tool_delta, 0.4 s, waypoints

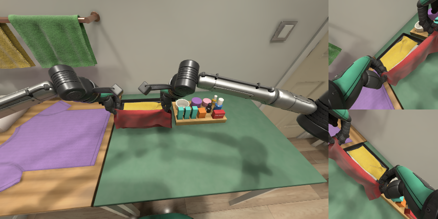R 13 341 354, 0 100 -1, -27 0 96, 0, tips 16 43 122, 23 57 125, 5 54 123, -10 43 56, -22 42 51. L -194 346 338, 0 100 0, -9 -1 -100, 0, tips 16 -44 122, 24 -57 125, 6 -54 124, -10 -43 56, -22 -42 51. Base. Head -5 36. Camera 1280, 1 70 71, 100 -1 0

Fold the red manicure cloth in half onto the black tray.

R499543501499500500500t503522489i499488495m500492496r500500500l501499501 L486459501500500500500t503479490i497513495m500510495r500500500l500500500 E500500
